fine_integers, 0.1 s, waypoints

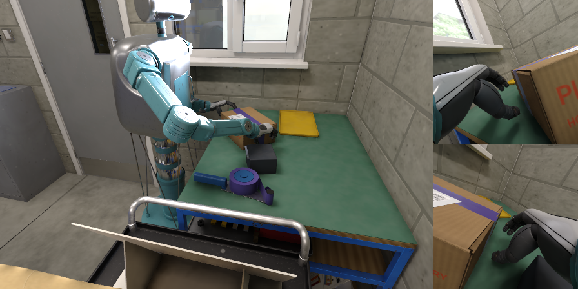R 528 -64 877, 9 48 -87, 82 46 34, 55, tips 15 12 125, 21 82 125, 4 82 125. L 335 210 876, 71 0 -70, -60 -52 -61, 55, tips 15 -12 124, 21 -82 125, 4 -82 125. Base. Camera 516 -1061 1409, -18 85 -49, 98 20 -3
52846,-6370,87718,-13730,-25569,-7237,5527,1518,1182,12452,2117,8211,12537,432,8207,12522,33515,21022,87579,-22603,12639,-9463,5458,1536,-1225,12441,2096,-8162,12546,397,-8205,12518,0,0,0

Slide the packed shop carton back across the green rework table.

52523,-5822,87717,-13852,-25528,-7258,5572,1521,1144,12451,2114,8177,12633,432,8226,12526,33808,20479,87589,-22607,12632,-9460,5412,1548,-1288,12439,2134,-8097,12545,395,-8228,12516,17,2,-4
